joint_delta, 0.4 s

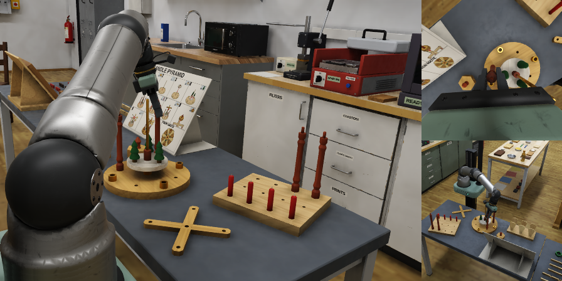R joints -49 60 18 41 -34 81 94, 504 546 191, 27 -15 -95, -50 -87 0, 19. Torso joints 503. Base. Camera -90 -484 494, 58 75 -31, 80 -60 5

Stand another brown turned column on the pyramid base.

R499499497510497494505481
